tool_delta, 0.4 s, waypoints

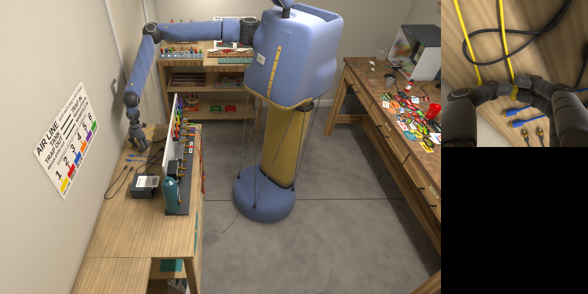R -512 1219 1270, -5 100 -7, 84 0 -54, 2, tips 0 -14 157, 15 8 159, -15 13 159. Base. Camera 2076, 0 69 73, 100 0 0

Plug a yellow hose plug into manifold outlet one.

R498500477500500500498t500512494i500490495m500489495 B500500500
